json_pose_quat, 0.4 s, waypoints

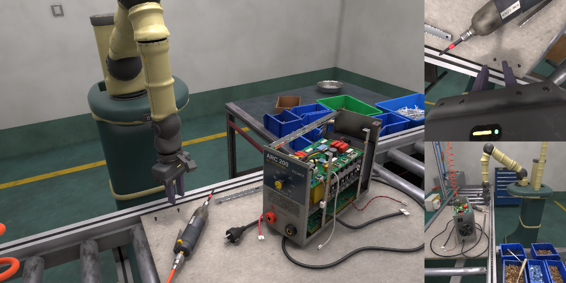R 422 37 113, -1 0 -100, 58 -82 -1, 30. Camera 1178 -114 670, -84 30 -46, 37 93 -6
{"arm": {"position": [0.422, 0.037, 0.113], "rotation": [0.003, -0.953, -0.302, 0.002], "gripper": 0.030}}

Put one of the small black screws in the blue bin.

{"arm": {"position": [0.421, 0.038, 0.066], "rotation": [0.000, -0.953, -0.302, -0.003]}}
